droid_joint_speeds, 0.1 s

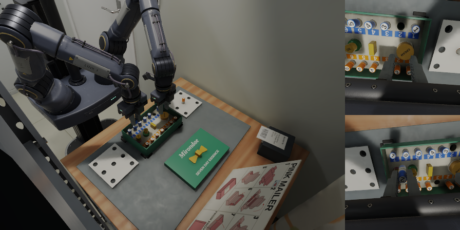R joints -27 38 2 95 -22 59 42, 448 -27 125, 0 0 -100, 0 100 0, 15. L joints -12 36 4 97 -27 56 33, 477 116 100, 1 0 -100, 0 100 0, 28. Torso joints 474. Base. Camera 902 -371 784, -41 53 -75, 77 64 3

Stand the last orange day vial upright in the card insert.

[-0.41, 0.35, 0.07, -0.34, 0.06, 0.11, 0.41, 0.90, 0.42, -0.24, -0.08, 0.12, 0.01, -0.06, -0.50, 0.74, 0.000, 0.000, 0.000, 0.00]
